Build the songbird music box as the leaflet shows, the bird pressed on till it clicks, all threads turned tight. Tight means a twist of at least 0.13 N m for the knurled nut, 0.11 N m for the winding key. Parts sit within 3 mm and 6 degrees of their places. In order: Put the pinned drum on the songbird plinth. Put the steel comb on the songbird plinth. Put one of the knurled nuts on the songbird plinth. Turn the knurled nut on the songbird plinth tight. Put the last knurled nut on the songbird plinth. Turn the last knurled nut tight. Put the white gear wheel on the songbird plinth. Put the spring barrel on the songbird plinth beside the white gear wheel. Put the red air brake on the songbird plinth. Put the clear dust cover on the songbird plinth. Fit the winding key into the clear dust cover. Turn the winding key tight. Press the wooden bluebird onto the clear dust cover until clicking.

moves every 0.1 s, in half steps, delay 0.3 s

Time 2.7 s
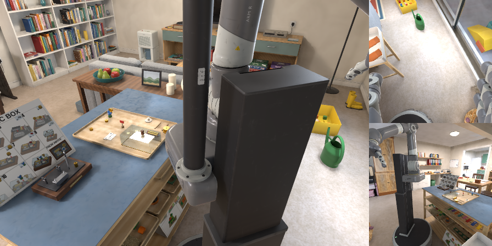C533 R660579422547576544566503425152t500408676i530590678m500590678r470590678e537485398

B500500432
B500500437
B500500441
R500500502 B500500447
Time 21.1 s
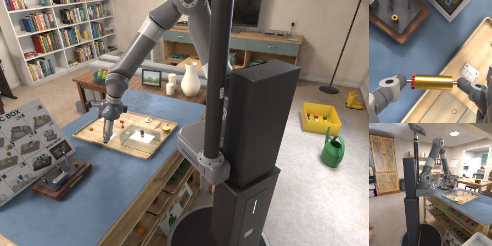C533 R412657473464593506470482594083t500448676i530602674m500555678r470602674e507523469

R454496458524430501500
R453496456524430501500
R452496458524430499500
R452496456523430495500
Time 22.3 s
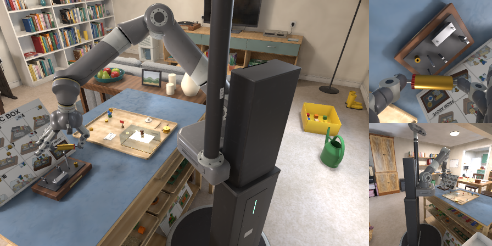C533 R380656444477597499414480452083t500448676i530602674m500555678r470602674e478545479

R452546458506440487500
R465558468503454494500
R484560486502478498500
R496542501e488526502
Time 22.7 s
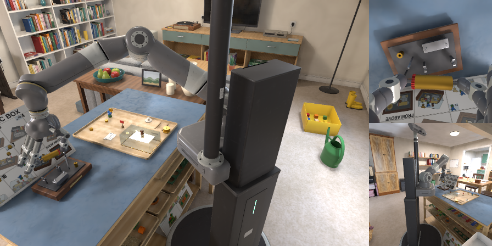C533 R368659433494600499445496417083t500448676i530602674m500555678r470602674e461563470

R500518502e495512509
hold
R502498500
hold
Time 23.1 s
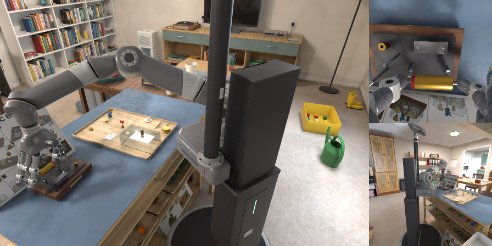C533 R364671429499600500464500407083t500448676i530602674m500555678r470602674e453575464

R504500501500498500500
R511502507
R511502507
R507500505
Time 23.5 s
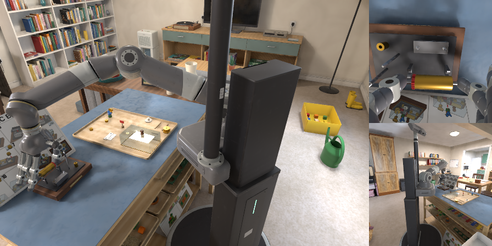C533 R364671429498600500463499407083t500448676i530602674m500555678r470602674e453576465

R502502502
R500504500
R500508500
R500510500
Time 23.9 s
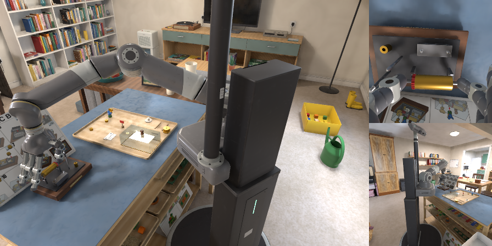C533 R366672430498600500464499407083t500448676i530602674m500555678r470602674e454574467

R500508500
hold
hold
hold
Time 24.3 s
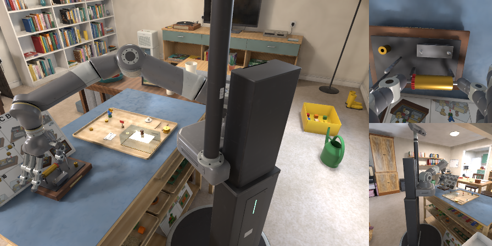C533 R366673430498600500464500407083t500448676i530602674m500555678r470602674e454575467

R500506500
R500512500
R500516502
R500514502
R502512500
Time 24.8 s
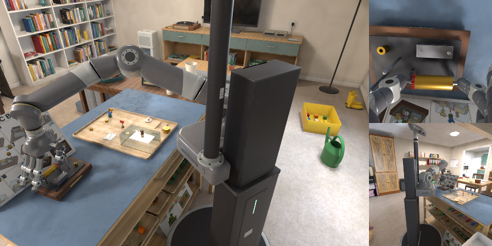C533 R366674430498600500464499407083t500448676i530602674m500555678r470602674e454576467

R502508500t500507500i500505497m500489500r500505497
Rt500502500i500502499m500496500r500502499
Rt500499500i500501500m500501500r500501500
R500502500t500498500m500502500r500499500
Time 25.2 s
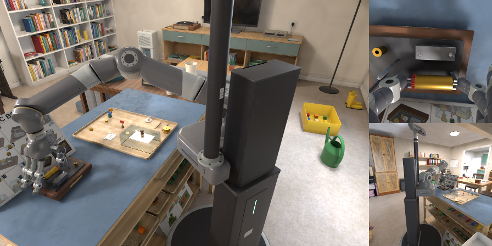C533 R366678430498600500464500407083t500448676i530602674m500555678r470602674e453577467

Rt500496500i500499501m500503500
Rt500495500i500499501m500504500r500498501
Rt500490500i500510493m500507500r500510494
Rt500492500i500513491m500503500r500516489
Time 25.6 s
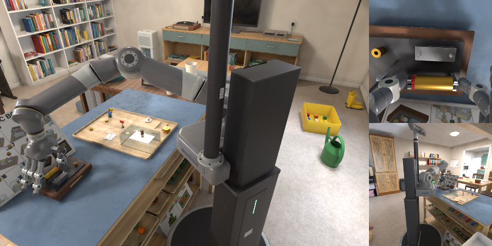C533 R366678430498600500464499407086t500447676i530603674m500556678r470602674e453577467

Ri500512492r500518488
Ri500514489m500499500r500513490
Ri500508494m500499500r500510492
R500496500
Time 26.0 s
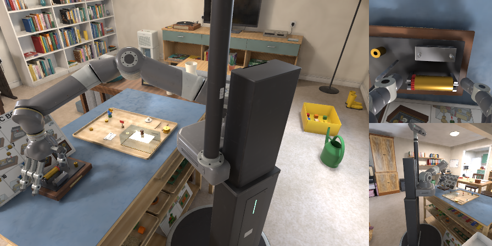C533 R366678430498600500464500407099t500440676i530609670m500562678r470608670e453577467

R500494500i500505496r500504496
Ri500504496
Rr500502498
Ri500502498
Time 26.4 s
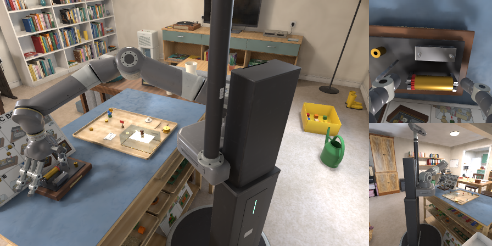C533 R366678430498600500464499407100t500438676i530620661m500561678r470622660e453577467

Ri500505496r500503497
R500494502r500505496
R500464502i500504497
R502430502i500501499
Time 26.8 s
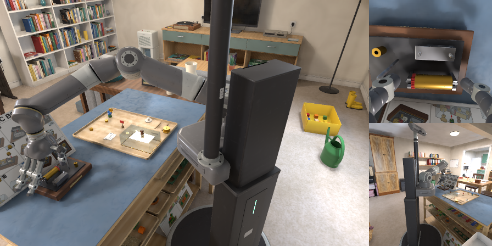C533 R365677430498600500464499407100t500437676i530621661m500561678r470621660e453577467

R505404507500500502500r500501499
R506400513501500504500
R505436509
R502480502
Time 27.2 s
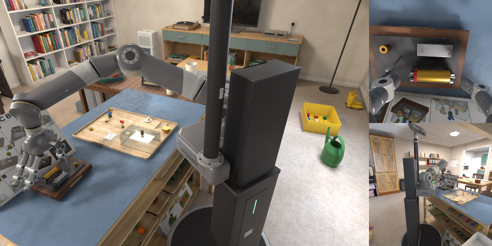C533 R366670430498600500464499407100t500437676i530626656m500561678r470625657e455573466

hold
hold
hold
Rt500495501m500504501
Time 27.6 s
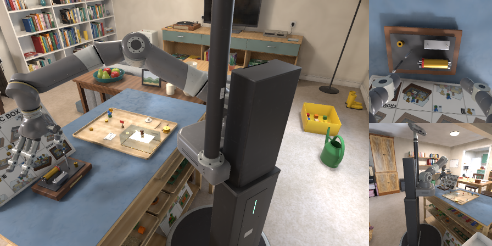C533 R366656432496600500464499407100t500437676i530623658m500561678r470625657e459565467

Rt500487502m500514502
Rt500478502m500518502
Rt500475499m500519500
Rm500517498
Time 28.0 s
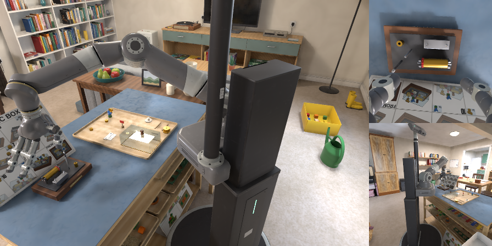C533 R366656432496600500464499407102t500437676i530623658m500562678r470625657e459565467

Rt500490498
Rt500495499
hold
R503498506t500503500m500496500
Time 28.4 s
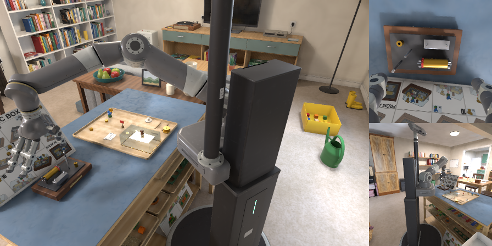C533 R366656432496600500464499407148t500412677i530623658m500584679r470625657e459565467

R515498532499500508500t500512500m500488500
R527496563499500518500m500488500e551450574
R535498578500500526500t500510499m500489500
R535506574501500534500t500508499m500489500
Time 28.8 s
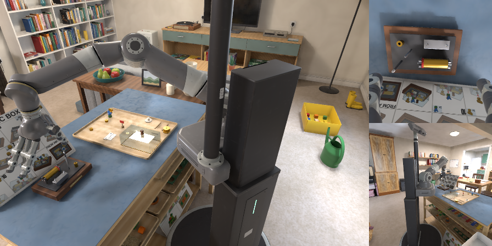C533 R366656433496600500464499407152t500408676i530623658m500589678r470625657e459565467

R531510564501500536500t500507500m500489500
R537512578502500532500t500506500m500489500
R546518599506500525500t500507500m500489500
R550522610508500515500t500507500m500489500
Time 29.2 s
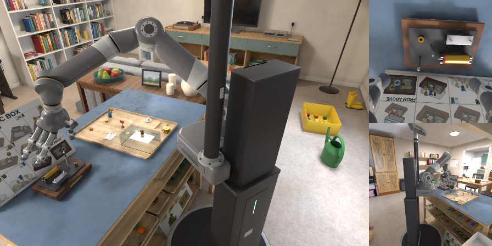C533 R372657447477597501465493407129t500421676i530623659m500574678r470625657e472553483

R546522615509500505500t500508500m500489500
R544524615508502497500t500508500m500489500e536496541
R544526615507502493500t500509500m500488499e530506544
R539526606504502483500t500509499m500488494e518526558
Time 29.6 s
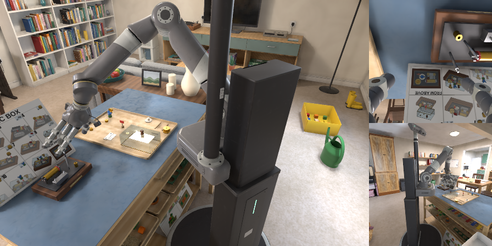C533 R381660468459591504467490406108t500429677i530623659m500561678r470625657e487542490

R533526594498502468500t500509499m500489489e499550567
R529530589492502457500t500509499m500494492e480564559
R526540583490500455500t500510500m500497495e466574547
R525550575488500459500t500510499e457578536
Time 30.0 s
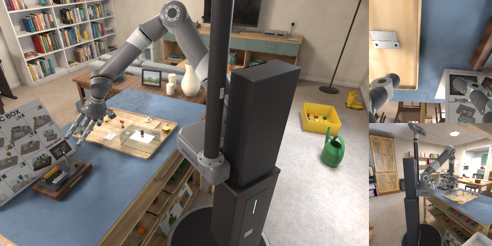C533 R391666492464593509466496406085t500438676i530623659m500547677r470625657e494544501

R517554550490502473500t500512492
R509548521496502488500t500507495m500499499
R505528505499500496500t500503501i500500499m500495498r500497502
R500508500t500502496i500502498m500501499r500500499
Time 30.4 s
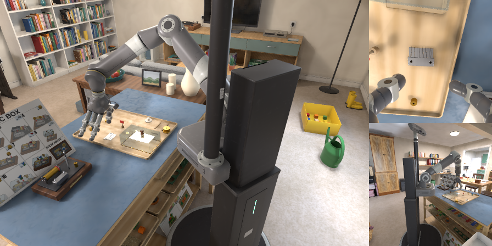C533 R397674511494600502465500406068t500448676i530623659m500539668r470625657e489559512

Rt500503499i500502498m500499500r500500499
Rt500505497i500501499m500496499r500498502
Rt500501496i500504497m500502501r500502499
Rt500501496i500505496r500501500
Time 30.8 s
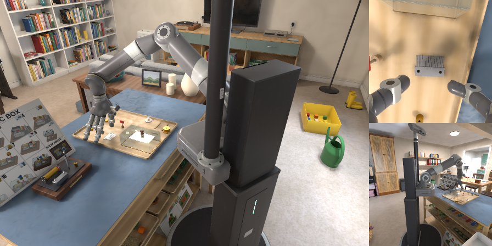C533 R399681514500600499465499406058t500455672i530621661m500537667r470622659e486564514

R502502500502500500500i500505496m500504501
R508506497t500499498
R510514497
R506526501
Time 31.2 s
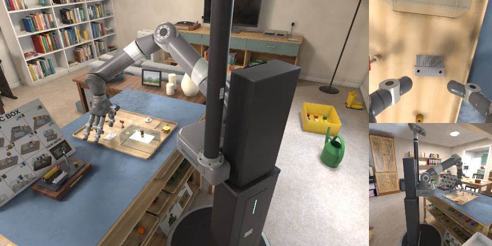C533 R399681514500600500465500406055t500459667i530623659m500538667r470624657e486564514

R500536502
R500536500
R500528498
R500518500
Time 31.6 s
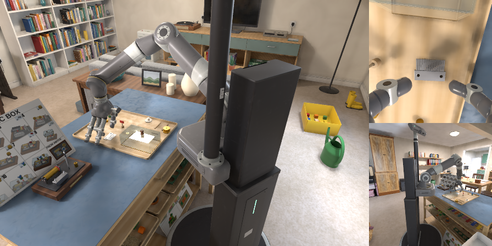C533 R400684513500600500465500406057t500459665i530625657m500539668r470624657e485565514

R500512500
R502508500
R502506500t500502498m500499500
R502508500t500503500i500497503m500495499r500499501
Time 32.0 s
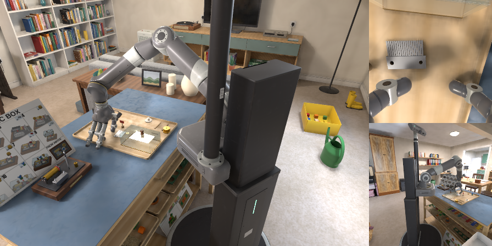C533 R400691513500600500465500406057t500459665i530625657m500539668r470624657e483569515

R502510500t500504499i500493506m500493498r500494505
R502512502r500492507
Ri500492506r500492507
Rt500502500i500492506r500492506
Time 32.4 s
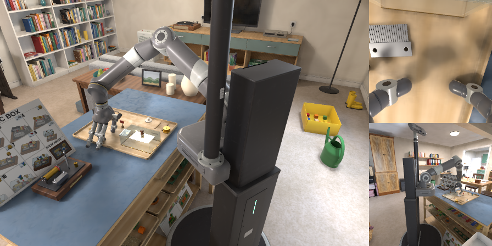C533 R400691513500600500465500406056t500460664i530625657m500539667r470624657e483569515

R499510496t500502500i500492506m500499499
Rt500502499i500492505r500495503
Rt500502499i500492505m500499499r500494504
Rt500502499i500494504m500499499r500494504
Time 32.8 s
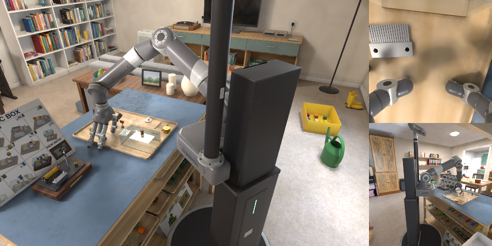C533 R400692514500600501465501406048t500462663i530616664m500533665r470616665e483569515

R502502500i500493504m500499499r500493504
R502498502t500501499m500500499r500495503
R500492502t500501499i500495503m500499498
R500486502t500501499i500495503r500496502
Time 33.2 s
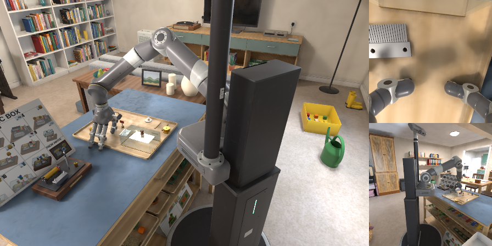C533 R400693513500600500465500406044t500464661i530608669m500531663r470609669e483570515

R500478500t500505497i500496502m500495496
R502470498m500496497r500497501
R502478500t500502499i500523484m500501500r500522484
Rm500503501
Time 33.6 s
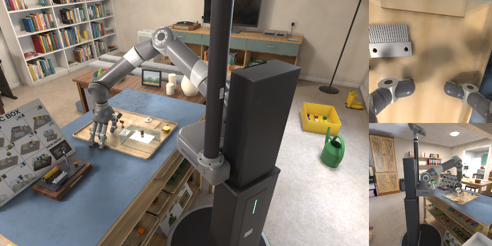C533 R400691513500600500465500406042t500465660i530603673m500530661r470605672e483569515

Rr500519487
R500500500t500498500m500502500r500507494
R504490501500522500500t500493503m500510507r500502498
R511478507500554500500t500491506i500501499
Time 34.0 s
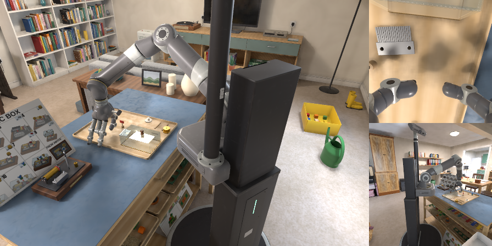C533 R400687513500600500465500406037t500468658i530617663m500529660r470617663e484566514

R515474508500572500500t500493506m500508506
R518476510500576500500
R518482510500574500500
R517484508500574500500i500502498
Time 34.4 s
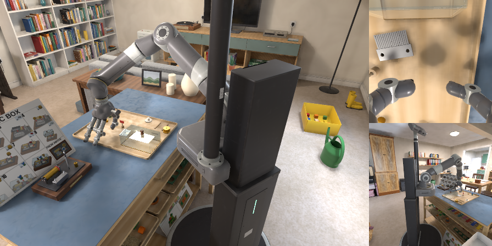C533 R401685514500600500447500415050t500463660i530624657m500537665r470624657e485564513

R517484508500574500500e511480490
R517484508498574500500
R516486510498574500500t500499500
R516486510500574500500
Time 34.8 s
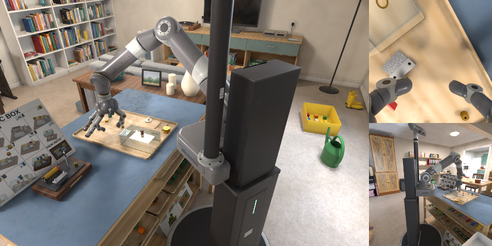C533 R405680516500600501409500458057t500459665i530623658m500539667r470624657e488557510

R515486506500574500500
R517488506500574500500
R518488510500574500500
R516488510500574500500
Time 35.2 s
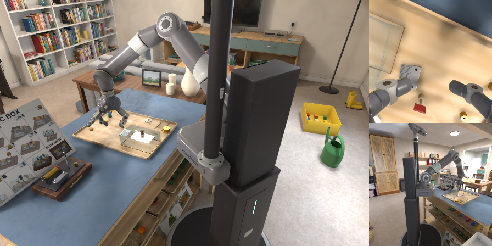C533 R408677518500600500401500514057t500459665i530623659m500539667r470625657e490553507

R517490508500572500500
R519492509500574500500
R520496511498574500500e507488491
R520500511498574500500e505490493
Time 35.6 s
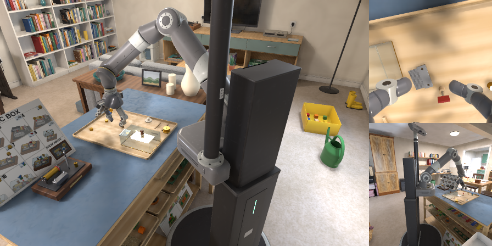C533 R412674520500600500425500566058t500459665i530623659m500539667r470625657e491548502

R520510511500574500500e498492488
R515518506500572500500e490498487
R509528505500564500500e485506492
R505536503500552500500e481512497
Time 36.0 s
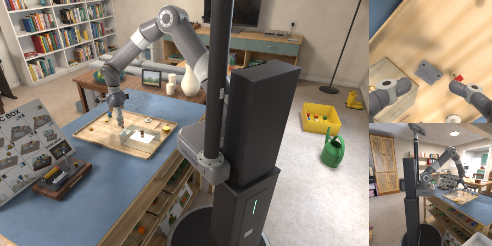C533 R416673522500600500473500596058t500459665i530623659m500539667r470625657e492545499

R502528500500532500500
hold
R502500500
hold
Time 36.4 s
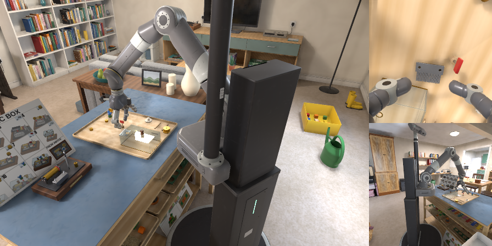C533 R418679523500600500522500598058t500459665i530623659m500539667r470625657e489546497

hold
R500514500
R500534498502500500500
R500544498
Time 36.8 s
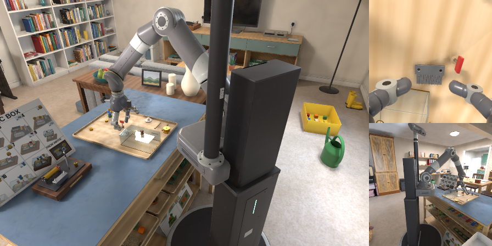C533 R419681523500600500526500596058t500459665i530623659m500539667r470625657e488546497

R500538500
R500526500500500500500
R502518500
R500510500
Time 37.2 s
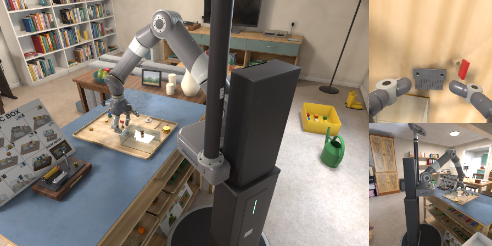C533 R418687523500600500526500596058t500459665i530623659m500539667r470625657e485549498

R500506500t500501499i500502498m500498497
R500506500t500501499m500498499
R500508500t500503499i500499501m500495499r500496504
R500510502t500504499i500496503m500495500r500494505
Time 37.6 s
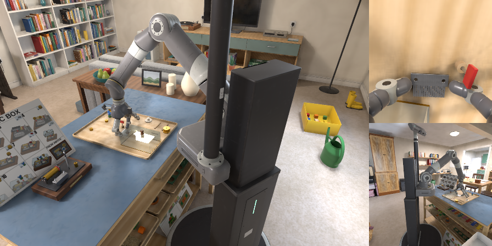C533 R418691523500600500526500596057t500459665i530623659m500539667r470625657e484552499

R500510502t500504499i500493505m500495499r500493506
R502510502t500502500i500493505m500498500r500492506
Rt500502500i500492506m500498500r500492506
Ri500492505r500492506
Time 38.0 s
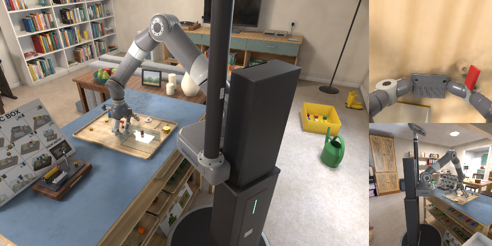C533 R418692523500600500526500596052t500460663i530621660m500536666r470622659e483552499

Ri500492505r500492505
Ri500492505r500492505
Ri500492505r500492505
Rt500503499i500492505m500497498r500492505
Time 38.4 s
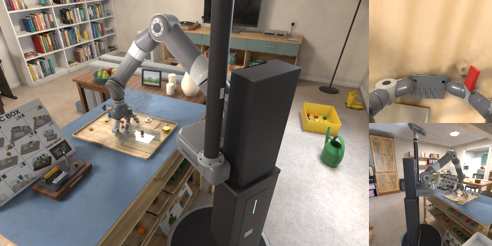C533 R418692523500600500526500596051t500461662i530612667m500535665r470613666e483552499

Rr500492505
R502504500r500493504
R502500498t500503499
R502498498
